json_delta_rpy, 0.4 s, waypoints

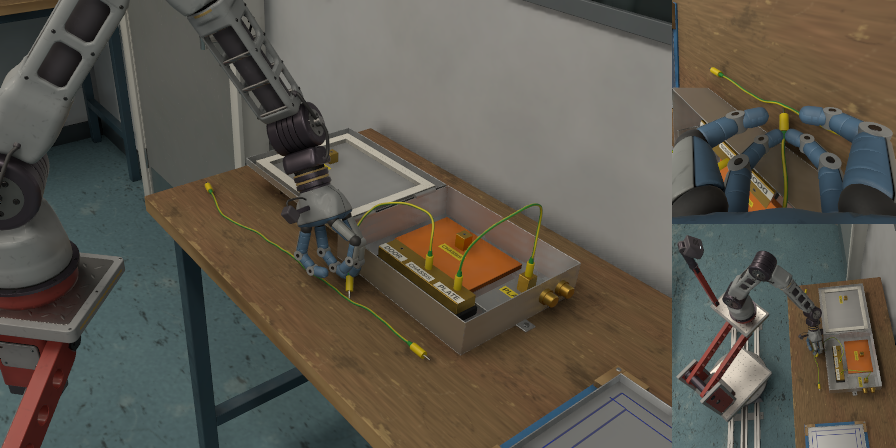R 355 -531 39, -39 -38 -84, 30 81 -51, 30, tips 18 -22 130, 18 23 131, -18 8 146, -18 -9 146. Base. Camera -618 -659 758, 84 12 -54, 15 -99 2

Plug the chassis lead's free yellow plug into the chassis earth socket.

{"arm": {"position": {"x": 15.2, "y": -8.6, "z": 68.5}, "rotation": {"roll": 1.8, "pitch": -7.7, "yaw": -8.6}, "thumb": {"thumb_x": 0.0, "thumb_y": -0.3, "thumb_z": -0.4}, "index": {"index_x": 0.0, "index_y": -0.6, "index_z": 0.5}, "middle": {"middle_x": 0.0, "middle_y": -23.4, "middle_z": -13.0}, "ring": {"ring_x": 0.0, "ring_y": 23.9, "ring_z": -13.1}}, "base": {"forward": 0.1, "left": 0.0, "turn_left": 0.0}}
